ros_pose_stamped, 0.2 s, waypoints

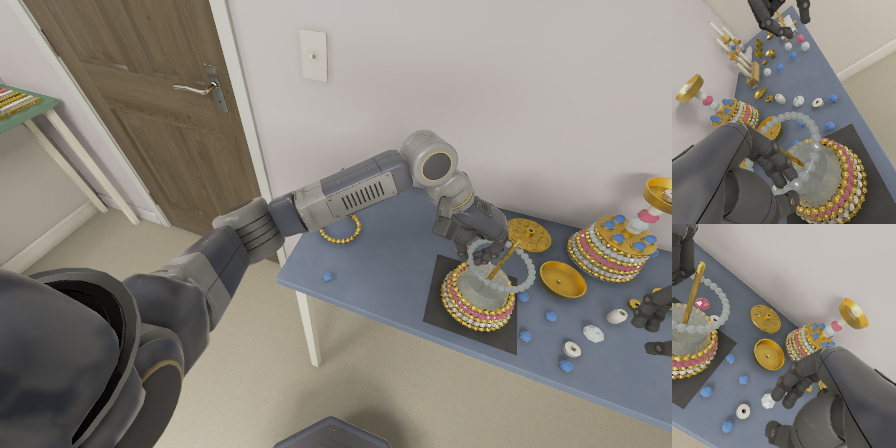R 403 -330 215, 0 0 -100, 100 0 0, 19, tips 15 30 125, 24 64 125, 7 64 125, -10 40 66, -21 39 60. L 493 -98 161, 1 -6 -100, -18 98 -6, 7, tips 15 -37 124, 23 -59 125, 6 -59 125, -10 -43 56, -22 -42 51. Base. Camera 106 26 629, 60 23 -76, 36 -93 0
right_pose: {position: {x: 0.4026, y: -0.3295, z: 0.2145}, orientation: {x: 0.706, y: 0.708, z: 0.000, w: 0.001}}
right_gripper: {position: 0.0191}
right_thumb: {thumb_x: 0.0148, thumb_y: 0.0297, thumb_z: 0.1247}
right_index: {index_x: 0.0237, index_y: 0.0636, index_z: 0.1251}
right_middle: {middle_x: 0.0065, middle_y: 0.0639, middle_z: 0.1253}
right_ring: {ring_x: -0.0098, ring_y: 0.0399, ring_z: 0.0660}
right_little: {little_x: -0.0210, little_y: 0.0387, little_z: 0.0599}
left_pose: {position: {x: 0.4928, y: -0.0978, z: 0.1609}, orientation: {x: -0.089, y: 0.995, z: -0.031, w: 0.002}}
left_gripper: {position: 0.0073}
left_thumb: {thumb_x: 0.0146, thumb_y: -0.0365, thumb_z: 0.1241}
left_index: {index_x: 0.0229, index_y: -0.0586, index_z: 0.1250}
left_middle: {middle_x: 0.0064, middle_y: -0.0589, middle_z: 0.1252}
left_ring: {ring_x: -0.0099, ring_y: -0.0426, ring_z: 0.0558}
left_little: {little_x: -0.0220, little_y: -0.0421, little_z: 0.0506}
base: {forward: 0.0000, left: 0.0000, turn_left: 0.000}

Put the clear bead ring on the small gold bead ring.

right_pose: {position: {x: 0.4023, y: -0.3294, z: 0.2146}, orientation: {x: 0.706, y: 0.708, z: -0.001, w: 0.001}}
right_gripper: {position: 0.0189}
right_thumb: {thumb_x: 0.0149, thumb_y: 0.0303, thumb_z: 0.1248}
right_middle: {middle_x: 0.0065, middle_y: 0.0640, middle_z: 0.1254}
right_ring: {ring_x: -0.0099, ring_y: 0.0399, ring_z: 0.0658}
right_little: {little_x: -0.0208, little_y: 0.0386, little_z: 0.0600}
left_pose: {position: {x: 0.4925, y: -0.0982, z: 0.1252}, orientation: {x: -0.090, y: 0.995, z: -0.032, w: 0.003}}
left_gripper: {position: 0.0000}
left_thumb: {thumb_x: 0.0159, thumb_y: -0.0536, thumb_z: 0.1181}
left_index: {index_x: 0.0222, index_y: -0.0509, index_z: 0.1222}
left_middle: {middle_x: 0.0054, middle_y: -0.0501, middle_z: 0.1212}
left_ring: {ring_x: -0.0100, ring_y: -0.0421, ring_z: 0.0563}
left_little: {little_x: -0.0213, little_y: -0.0413, little_z: 0.0513}
base: {forward: 0.0000, left: -0.0003, turn_left: 0.000}
